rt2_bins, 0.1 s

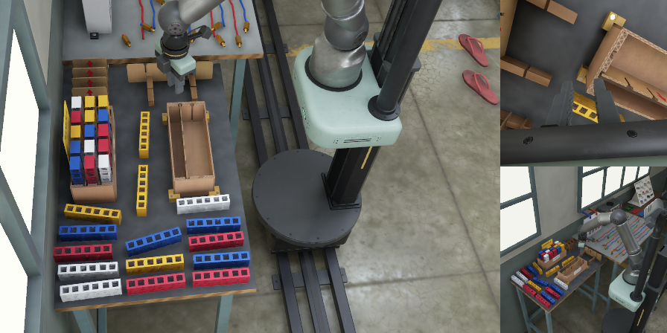R 491 75 946, 0 0 -100, -51 86 0, 23. Base. Camera 560 1130 2093, -16 -56 -81, -98 15 9

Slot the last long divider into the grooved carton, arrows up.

0 129 120 129 128 128 113 202 128 128 128
